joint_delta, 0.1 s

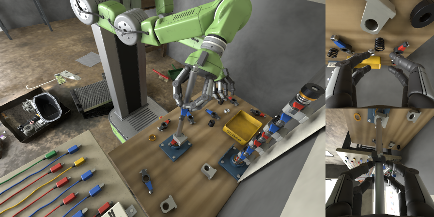R joints -21 -3 70 48 14 -149 48, 541 -201 987, 15 -65 -74, 97 23 -1, 24, tips 18 -20 146, 18 19 146, -18 7 142, -18 -6 142. L joints -3 -31 39 87 15 -62 -71, 530 177 781, 67 -2 -74, 3 100 0, 43, tips 18 29 147, 18 -29 146, -18 -29 147, -18 29 146. Torso joints 697. Base. Camera 693 -448 1285, -46 48 -75, 68 73 5

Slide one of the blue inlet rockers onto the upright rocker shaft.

R510565428394518515662485t500512496i502484495m500497499r500503499 L500498503503502495501501t500500500i500500500m500499500r500500500 T497 B500500500
